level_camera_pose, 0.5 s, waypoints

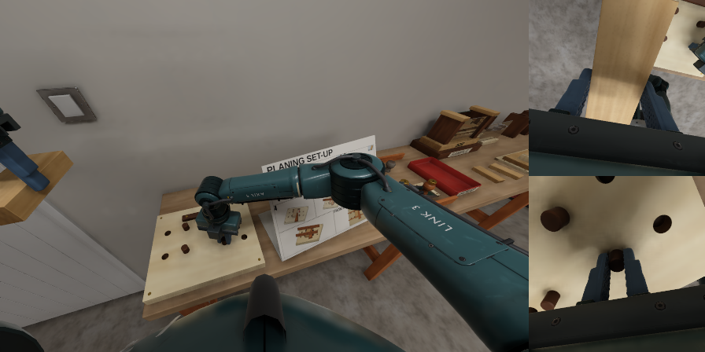R -124 506 282, -1 100 0, 99 1 -15, 17. L -376 181 185, 0 100 0, 95 0 30, 57. Base. Head 0 41. Camera 554, 0 66 75, 100 0 0
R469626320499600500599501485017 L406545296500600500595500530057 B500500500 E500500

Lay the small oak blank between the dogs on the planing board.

R469625320499600500599501485035 L407546297500600500595500530047
